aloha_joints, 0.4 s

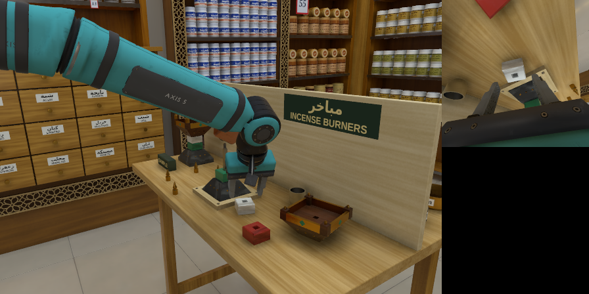R joints 17 3 111 29 59 -84, 694 -94 62, 27 36 -90, -80 60 0, 62. Camera 110 -587 395, 68 68 -27, 70 -72 -3
[0.295, 0.057, 1.942, 0.509, 1.034, -1.459, 0.57]

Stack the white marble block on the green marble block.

[0.287, 0.068, 1.957, 0.506, 1.010, -1.463, 0.57]
